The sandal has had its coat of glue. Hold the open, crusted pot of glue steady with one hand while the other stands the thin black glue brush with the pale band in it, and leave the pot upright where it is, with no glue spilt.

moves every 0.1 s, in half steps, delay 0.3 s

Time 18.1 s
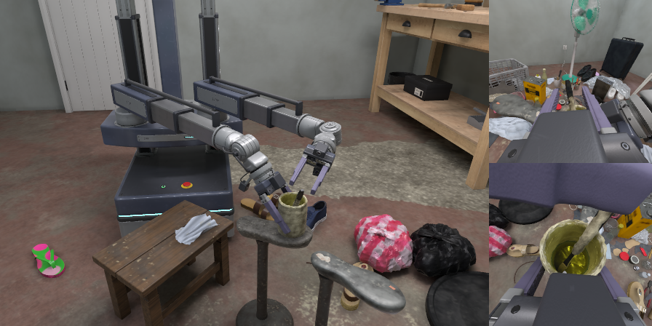C526 R533641446554575462442500419074e482594489 L536609443455522413411477540046e549594518

R496496501 L521498541
R487496509 L509498519
R474498519
R452498533 L499498501
R434498546
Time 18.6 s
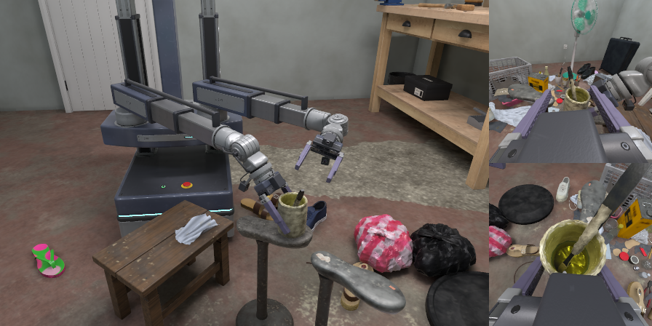C526 R533641446554575462442500419080e482594489 L545609459455522413411477540080e554594530

R421496556
R419498557
R431498549
R449498536
R472498517 L500498500
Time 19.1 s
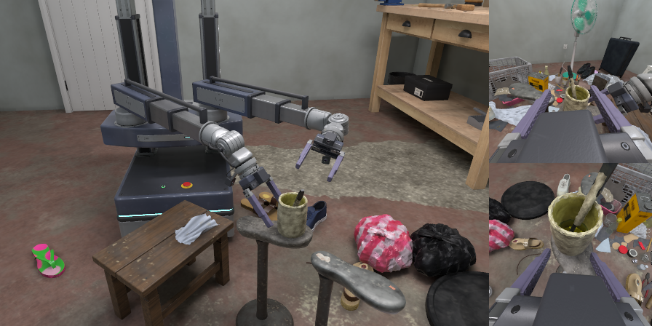C526 R518641457554575462442500419080e466594501 L545609459455522413411477540080e554594530

R490498507
hold
hold
hold
hold
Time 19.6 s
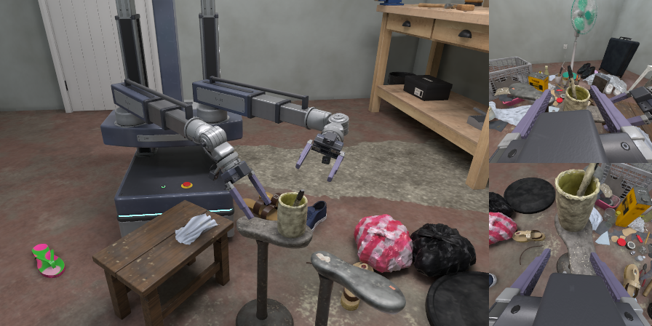C526 R510641463554575462442500419080e460594506 L545609459455522413411477540080e554594530

hold
hold
hold
hold
hold
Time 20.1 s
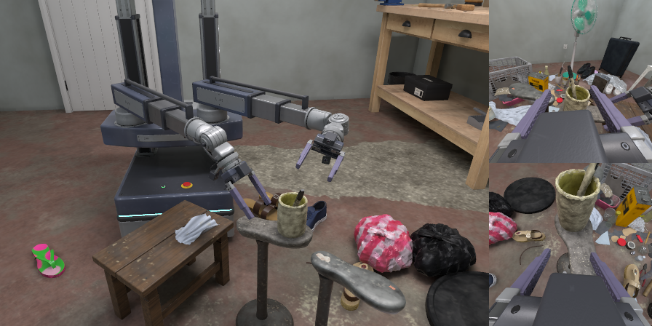C526 R510641463554575462442500419080e460594506 L545609459455522413411477540080e554594530

hold
hold
hold
hold
hold
